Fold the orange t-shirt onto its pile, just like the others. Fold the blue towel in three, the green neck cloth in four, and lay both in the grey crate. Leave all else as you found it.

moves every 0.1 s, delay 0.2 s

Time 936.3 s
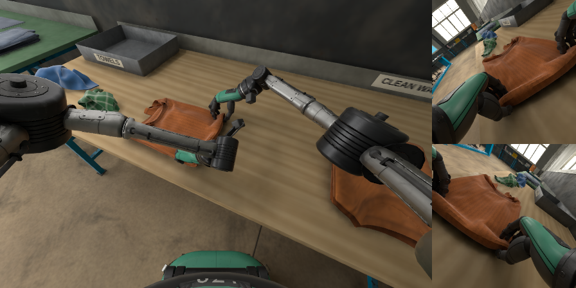C552 R504616377480598493407484532026t515526625i521564626m504570626r488562622l473566609e562558298 L482617329494598520583516446024t515474625i521437626m504433626r487435622l472436609e428544301 E500545

Ri500494499m500495500r500495500l500495500 Lt500492499i500509499r500507499l500505500
R502505499t499506500i499498499m500495500r500494500l500495500 Lt500492499i500506499r500507499l500505500
Rt499502500m500495500r500494500l500495500 Li500503499r500502499l500505500
Rt500509498i499493498m500498499r500500499l500499500 Lt500497499i500506498m500501500r500502499l500501500
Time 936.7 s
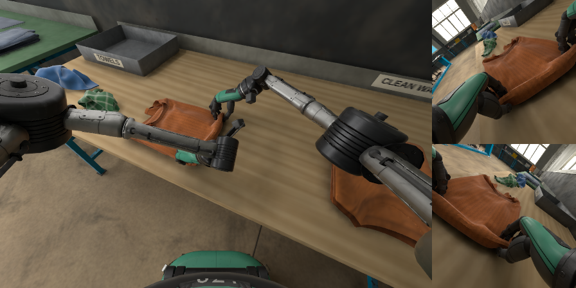C552 R504616377480598493407483532019t516530625i522561627m504566625r488556622l473559609e562558298 L482617329494598521583516446017t515470625i521441627m504434625r487439622l472443609e428544301 E500545

R503505500t502524492i499484496m500494498r500501499 Lt502484495i499514496m500504499r501504499
Rt504536484i499478492m500490496l500501500 Lt503470487i499521492m500508497r501505498
R502504500t504537481i499476490m501489496 Lt505463481i498524489m500510496r501506498
Rt504535481i499475489m501490496r500498500l500499500 Li497524489m500508497
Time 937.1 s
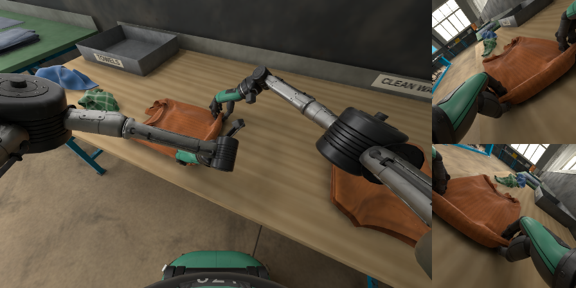C552 R504616377480598493407483532013t515534624i521560626m504564625r487555622l472557609e562558298 L482617329494598521583516446010t515465624i521443626m504436625r487441622l472445609e428544301 E500545

Rt504534482 Lt504468483
Rl500498500
Rt505534482r500497499 Lt504468483i496525489m500507498l500501500
Rm500491497
Rt505535482i502474489 Lt504467483
Li496526489m501508498l501501500
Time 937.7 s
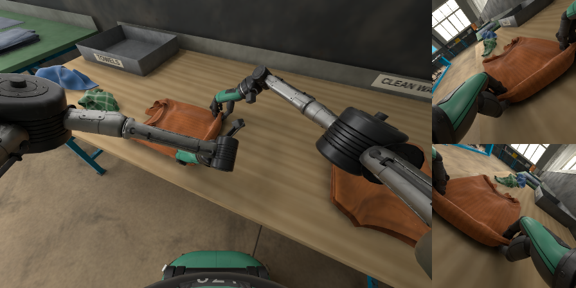C552 R504616377480598492407484532008t514537624i518559626m504561624r487555622l472555609e562558298 L482617329494598521583516446005t516461623i523444627m504439624r488442621l472445609e428544301 E500545

Rl500499500 Lm501508497
L501503499t504466482l500502500
R502504500 Li496526488m500509497
hold
hold
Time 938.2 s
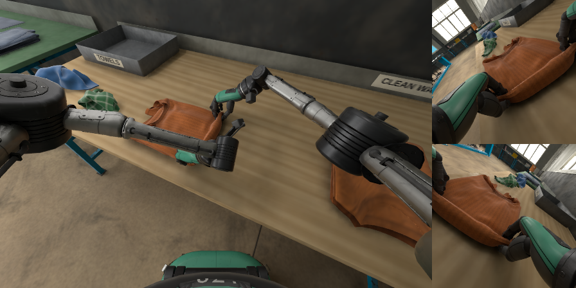C552 R504616377480598492407484532008t514537624i518559626m504560624r487555622l472554609e562558298 L482617329494598521583516446005t515462623i523444627m504440624r488442621l472447609e428544301 E500545

Ri501474489 Lt505465482i496527488
hold
hold
Rm501491497r501497499 Lt505464481l500501500
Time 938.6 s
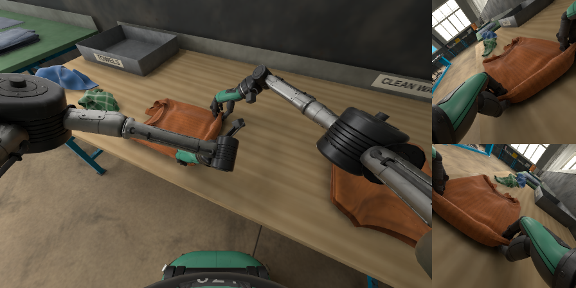C552 R504615377480598492407484532008t515537624i520559626m504560624r487555622l472554609e562558298 L482617329494598521583516446005t515462624i522445627m504440625r488443621l472448609e428544301 E500545

hold
R502505500
Rt504536481m500491496
R502504500
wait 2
R502497500 L501496499
R502489500500500500500 L501488499500500500500
R503482499500500501500 L501481499501500501500t505463481m501509496r500503499
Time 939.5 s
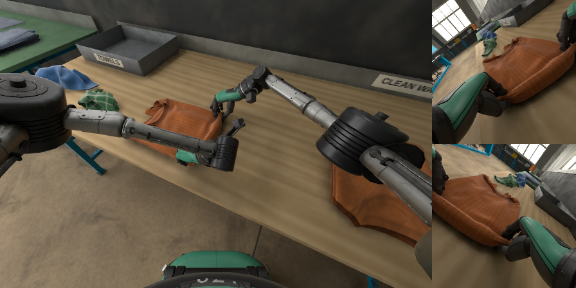C552 R504615377480598492407484532008t516536624i521558627m505560624r487555622l472554609e562558298 L482617329494598521583516446005t515462624i522445627m504440625r488443621l472449609e428544301 E500545

R503477499500501502500 L502476499501500502500
R503472498500501502500l500499500 L503473498501500502500r500503499e503482502
R504471498501500502500 L503472498501500502500i496527487e507472503
R505470498501500503500t504535482 L504470498501501503500e511464503
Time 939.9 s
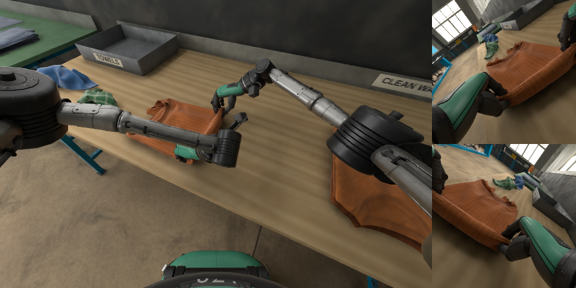C552 R505608376479597493407482533007t516538624i521559627m505560624r487555622l472554609e567556297 L483610329493597521582518446004t515462624i522445627m504440625r488444621l472449609e428541301 E500545

R506471497501501504500 L507470496501501503500r500503499e514461502
R508469496501501504500 L508469496502501503500e516461500
R510470495501501504500 L510470495502501503500e517464498
R512470495501501504500i498473488 L512470494502501503500r501503499e519467496
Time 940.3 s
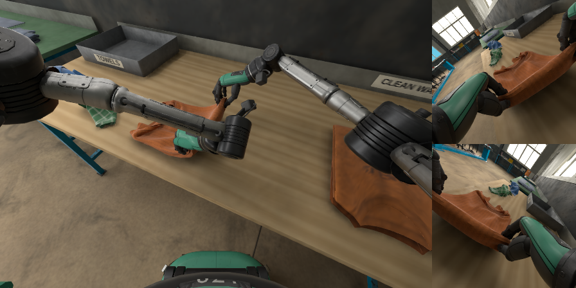C552 R507596376475597495408478533006t516538623i521559627m505560625r487555622l472553609e575554297 L484597328490597523581522446004t516462624i522444627m505440625r487444621l472449609e432527302 E500545

R513470494501500503500e511497497 L513470493502501503500e520467494
R514473493500500503500r500497499e518492494 L514472493501501503500e522467491
R514475493500501503500 L515474493501500503500e524467489
R515478493501501503500m500490496 L515477492501500503500r500503499e522471488
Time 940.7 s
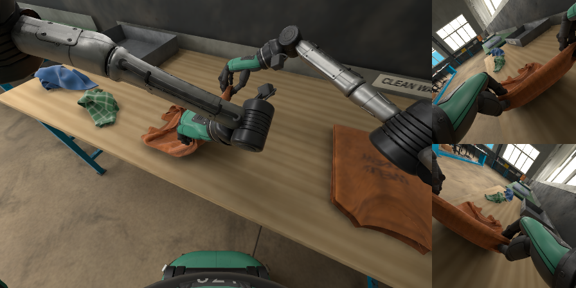C552 R512581373470595497410472533006t516538623i521559627m505560625r487555622l472553609e585551294 L490583326485595527579528445004t516461624i522444627m505440625r488445621l472449609e442508299 E500545

R514477494501501503500 L514478493502501502500e520474487
R513482494500501503500 L512482494501501502500e517477487
R510485495r501496499 L510485495501501502500r500504499e516480487
R506491497500500501500 L506491497e510487491
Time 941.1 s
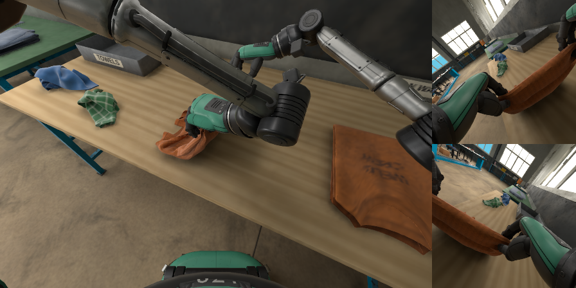C552 R518571370466594499412468535006t516539623i521560627m504560625r487555622l472553609e592548291 L496573323482594530578532446004t516461624i522444627m505440625r488445621l472449609e451496294 E500545

Le503496497
Lr501504498
hold
L500500499
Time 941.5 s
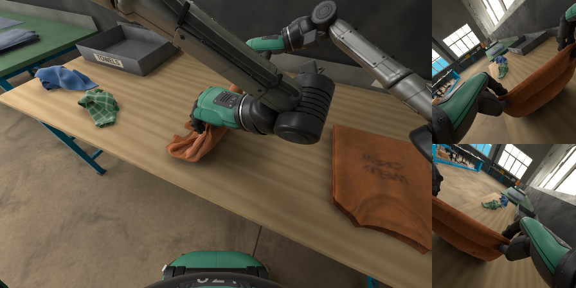C552 R521568369464593499412467535006t516539623i521560627m504560625r487554623l472553609e593548290 L498569322481593531577534445004t516461624i522444627m505440625r487446621l472449609e453493292 E500545

hold
R500498499 L500498499
R500493499e496502499 L500493500e496502504
R500487499501500500500e492500498 L500487500e494501505
